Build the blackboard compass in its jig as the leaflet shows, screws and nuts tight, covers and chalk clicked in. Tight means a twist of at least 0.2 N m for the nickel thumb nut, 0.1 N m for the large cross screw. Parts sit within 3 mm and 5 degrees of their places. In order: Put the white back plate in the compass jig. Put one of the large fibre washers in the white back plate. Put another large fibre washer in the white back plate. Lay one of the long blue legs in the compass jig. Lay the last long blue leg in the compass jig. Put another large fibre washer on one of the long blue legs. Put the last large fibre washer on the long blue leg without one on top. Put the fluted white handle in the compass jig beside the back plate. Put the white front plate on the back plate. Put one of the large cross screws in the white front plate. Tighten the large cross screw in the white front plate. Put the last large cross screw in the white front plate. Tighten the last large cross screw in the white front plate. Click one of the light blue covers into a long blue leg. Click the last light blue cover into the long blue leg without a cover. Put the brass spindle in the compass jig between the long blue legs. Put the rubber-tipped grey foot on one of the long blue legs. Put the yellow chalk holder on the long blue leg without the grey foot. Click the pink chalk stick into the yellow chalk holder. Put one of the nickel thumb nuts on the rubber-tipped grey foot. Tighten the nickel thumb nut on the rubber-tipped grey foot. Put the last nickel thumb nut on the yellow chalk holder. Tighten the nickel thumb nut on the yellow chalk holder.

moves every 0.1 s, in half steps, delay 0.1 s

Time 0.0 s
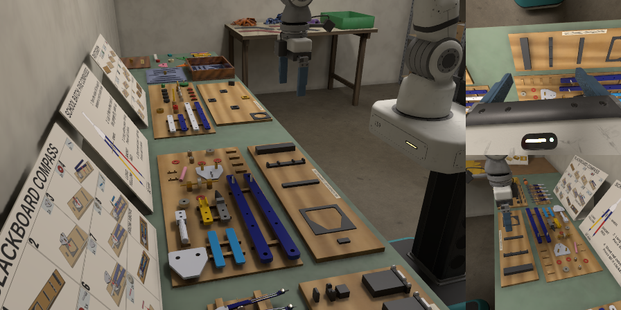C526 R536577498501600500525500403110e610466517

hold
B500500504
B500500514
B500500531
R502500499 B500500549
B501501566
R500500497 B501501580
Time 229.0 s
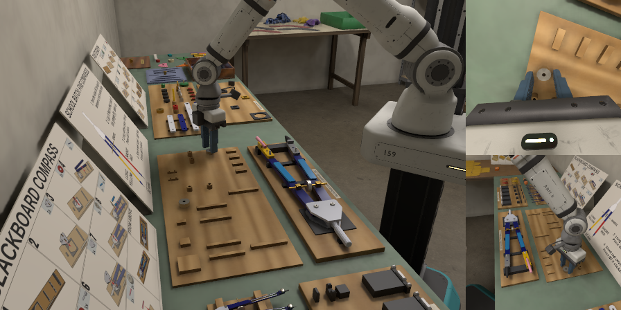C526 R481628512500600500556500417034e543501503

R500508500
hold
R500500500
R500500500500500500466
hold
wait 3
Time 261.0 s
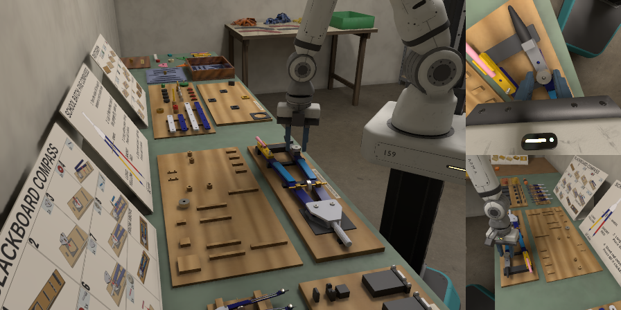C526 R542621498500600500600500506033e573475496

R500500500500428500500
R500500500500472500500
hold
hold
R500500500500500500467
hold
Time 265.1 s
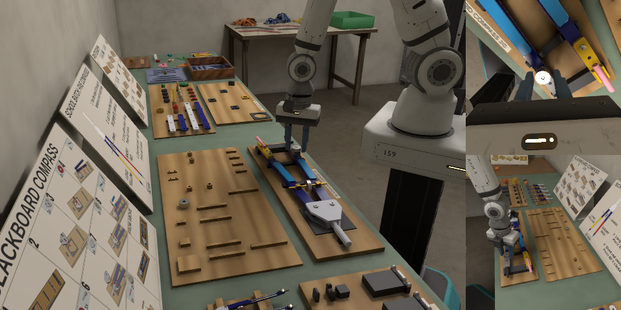C526 R542621498500600500407500536034e573475496

R497488497500498500500
R492476494500492500500
R475472480500474500500
R453476464500454500500
R438486453500440500500
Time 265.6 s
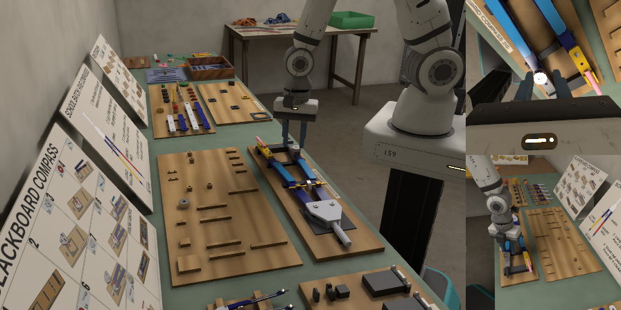C526 R536616494500600500402500519034e576473494

R431496448500434500500
R430500447500430500500
R429500445500430500500
R430500447500432500500
R430500447500432500500
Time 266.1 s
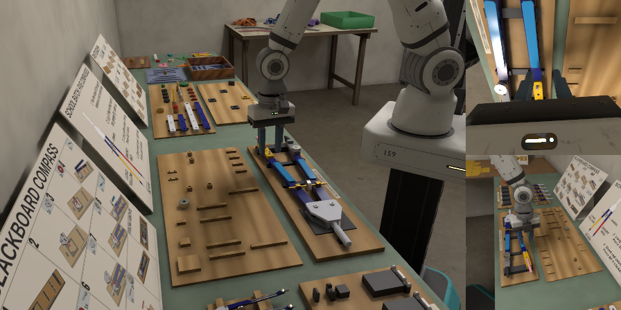C526 R518616481501600500409501459034e568478486

R430500447498430501500
R430500447498430501500
R431500448498430501500
R430500447500432500500
R430498447500432500500
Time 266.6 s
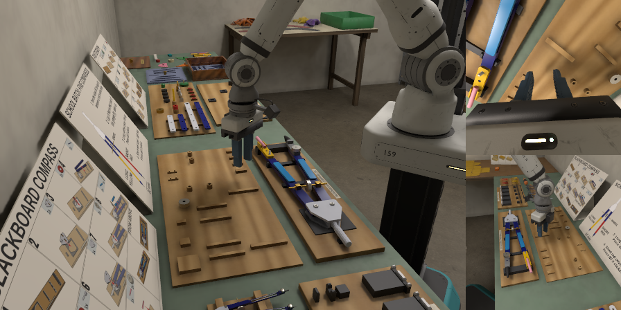C526 R500616467501600500451501413034e559486479

R430498447500430500500
R430500447498430501500
R430500447498430501500
R430500447498430501500
R430500450500432500500
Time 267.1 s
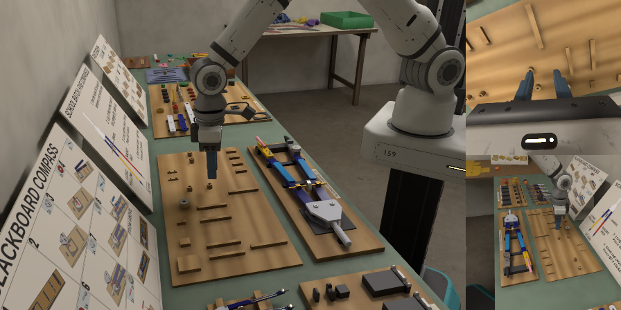C526 R482616453501600500512500401034e549496472

R433506450500434500500
R440510454498440501500
R460518469498460501500
R480522486500480503500
R493516495
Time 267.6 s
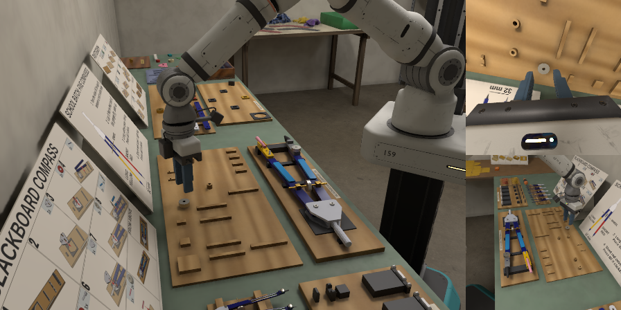C526 R469619443501600500553500415034e542508467

hold
R500500500500500500500
hold
hold
R500508500
R500518500
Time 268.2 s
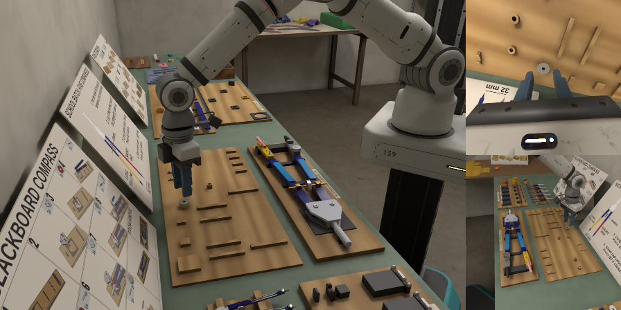C526 R469621443501600500553500415034e541509467

R500530500
R500536500
R501534502
R500524500
R500512500
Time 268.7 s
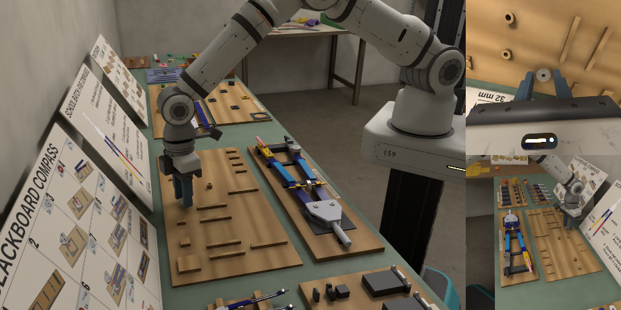C526 R469629443501600500553500415034e539513466

hold
hold
R501500502500500500466
hold
hold
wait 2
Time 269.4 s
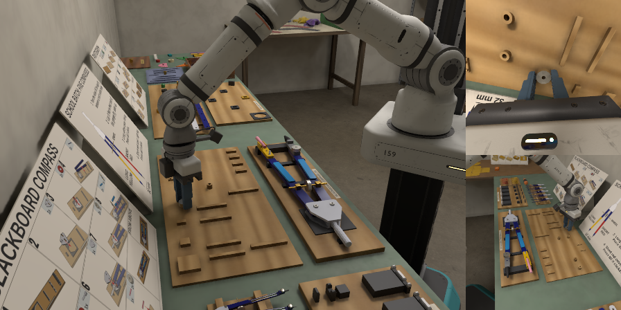C526 R469629443501600500553500415024e539513466

hold
R500496500
R500486500
R500472500500498500500
R508452506500492500500
R517438514500482500500
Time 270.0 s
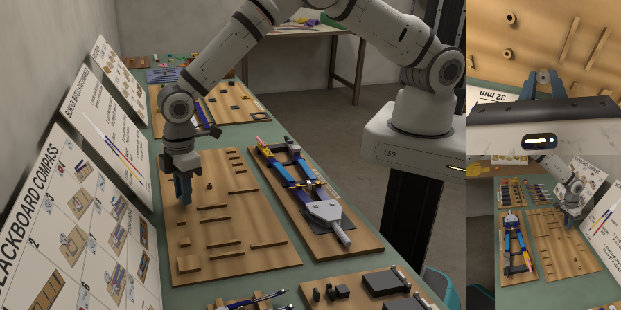C526 R469624444501600500555500417023e541510467

R534444534500460500500
R550464549500440500500
R560484557500430500500
R562494557500430500500
R561500556502428499500
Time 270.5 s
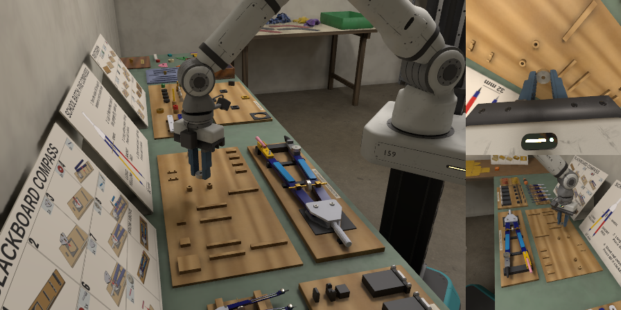C526 R482616455500600500589500454023e550495474

R560500557502428499500
R560500557502428499500
R561498558500428500500
R561498558500428500500
R561500558500428500500
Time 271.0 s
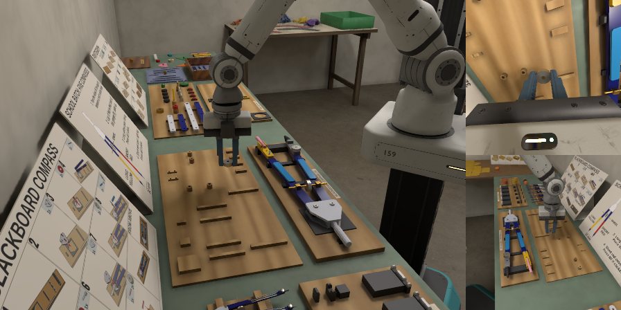C526 R498615470500600500599500517023e558486481

R561500558502428499500
R561500558502428499500
R560498557500428500500
R560500557500428500500
R558500555500430500500
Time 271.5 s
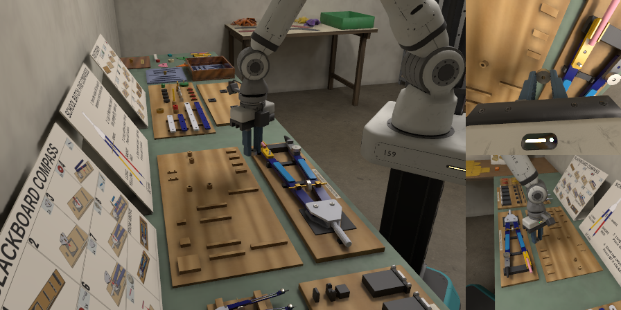C526 R513615485501600500568500573023e565480489

R554500551500436500500
R542502540501450502500
R529504528503466500500
R513504512502482499500
hold
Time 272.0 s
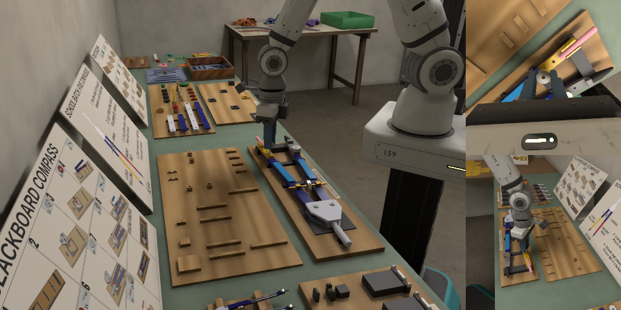C526 R523616494500600500535500594023e570477494

R500500500
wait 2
R500506500
R500510500
R500510500
R498508501
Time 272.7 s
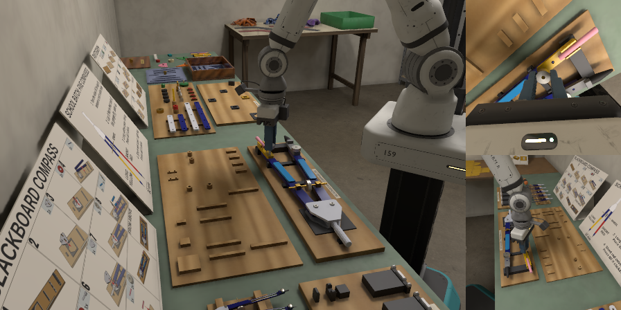C526 R523618494501600500535500594023e568478494

R500508500
R500508500
R500510500
R501510502
hold
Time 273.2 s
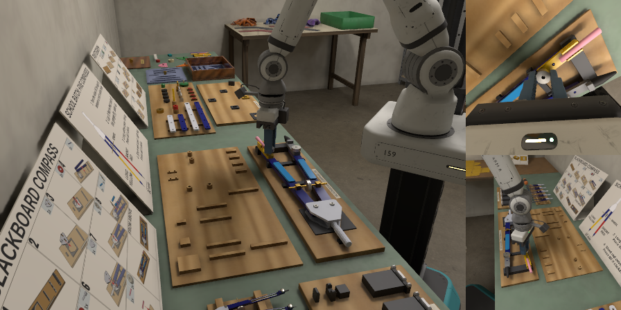C526 R523620494501600500535500594023e566479494

R500502500
hold
hold
R500502500500548500500
R500502500500594500500
R500502500500616500500
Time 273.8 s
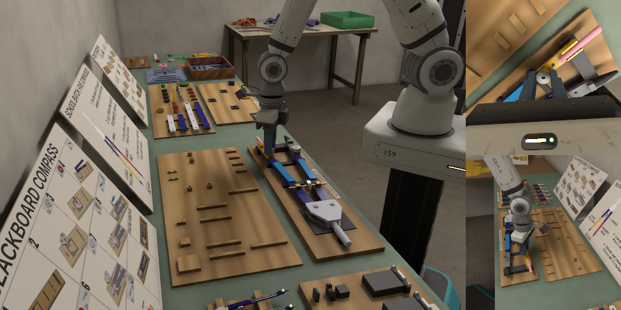C526 R523620494501600500554500584023e566479494

R500502500500618500500
R500502500500618500500
R500502500500618500500
R500502500500620500500
R500502500500620500500
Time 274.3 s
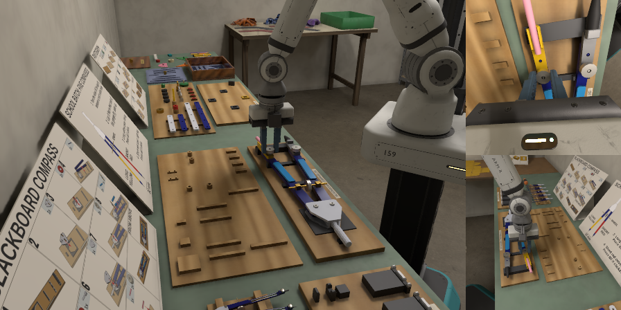C526 R523620494500600500600500495023e566479494

R500502500500618500500
R500502500500618500500
R500502500500620500500
R500502500500620500500
R500502500500618500500
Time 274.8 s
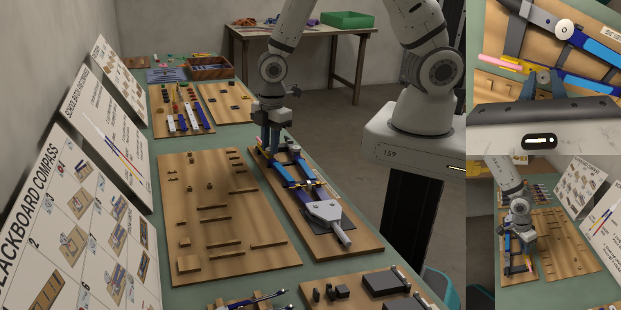C526 R523620494501600500545500410023e566479494

R501502502500618500500
R501502502500620500500
R501502502500620500500
R500502500500618500500
R500502500500618500500
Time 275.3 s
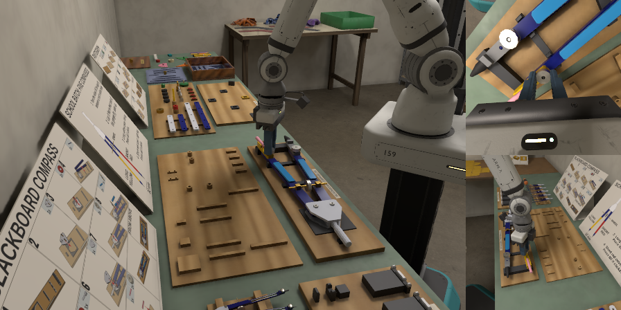C526 R523620494501600500444500417023e566479494

R500502500500620500500
R500502500500620500500
R500502500500618500500
R500502500500618500500
R500502500500620500500
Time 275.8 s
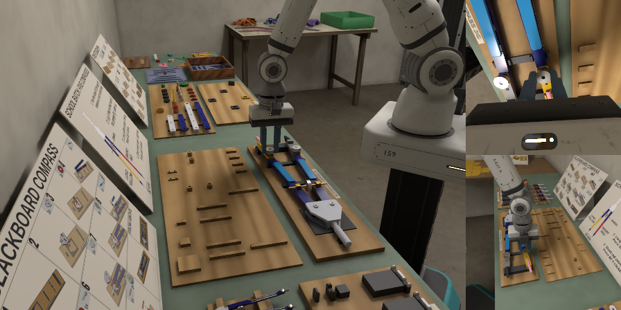C526 R523620494501600500400501508023e566479494

R500502500500620500500
R500502500500618500500
R500502500500610500500
R500502500500572500500
R500502500500530500500
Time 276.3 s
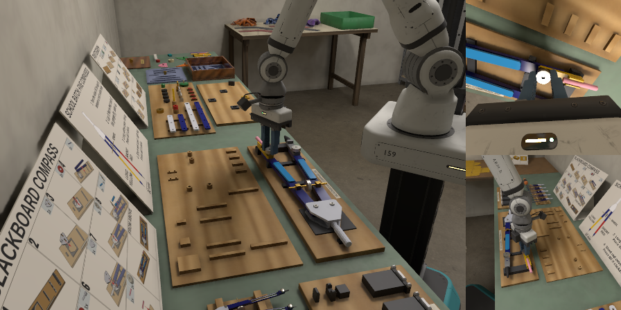C526 R523620494501600500453500588023e566479494

hold
hold
R500502500500500500515
R500502500500500500510
hold
